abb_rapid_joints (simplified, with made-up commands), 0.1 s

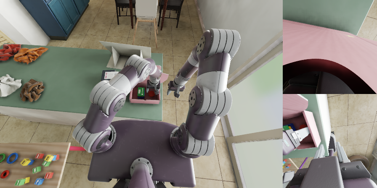R joints 4 38 8 120 18 14 -21, 397 -197 140, 0 8 -100, 0 -100 -8, 40. L joints -33 51 29 67 -1 33 34, 451 -63 68, 1 0 -100, 0 -100 0, 68. Torso joints 765. Base. Head 3 62. Camera 8 2 842, 47 2 -88, 5 -100 0
T_ROB_R: MoveAbsJ [4.1,38.3,7.8,120.2,17.6,14.3,-21.3], v10, fine, tool0;
T_ROB_R: g_MoveTo 40.4;
T_ROB_L: MoveAbsJ [-33.0,51.1,29.1,66.9,-0.8,32.6,34.0], v10, fine, tool0;
T_ROB_L: g_MoveTo 68.4;
Set_torso [765.0];
Set_base [0.0,0.0,0.0];
Set_head [2.9,62.0];

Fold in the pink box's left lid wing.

T_ROB_R: MoveAbsJ [4.1,38.3,7.7,120.2,17.5,14.3,-21.2], v10, fine, tool0;
T_ROB_L: MoveAbsJ [-32.9,45.1,29.0,70.7,-0.7,35.2,33.8], v300, fine, tool0;
Set_base [-0.1,-0.2,0.0];
